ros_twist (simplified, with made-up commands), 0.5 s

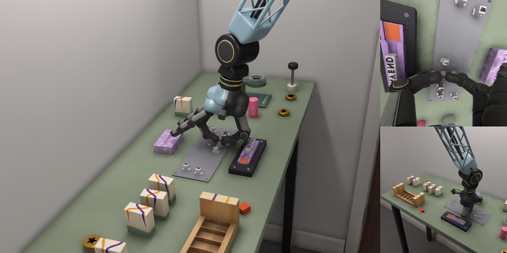R 650 -350 19, 19 -3 -98, 97 -14 19, 5, tips 0 -15 158, 30 125 157, 0 13 160, -30 122 159. Camera 563 624 606, 15 -87 -48, -99 -13 -7

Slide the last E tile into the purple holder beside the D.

twist: {linear: {x: -0.006, y: 0.013, z: 0.030}, angular: {x: 0.00, y: 0.01, z: -0.03}}
gripper: {position: 0.000}
thumb: {thumb_x: 0.000, thumb_y: 0.000, thumb_z: 0.000}
index: {index_x: 0.000, index_y: 0.000, index_z: 0.000}
middle: {middle_x: 0.000, middle_y: 0.000, middle_z: 0.000}
ring: {ring_x: 0.000, ring_y: 0.000, ring_z: 0.000}
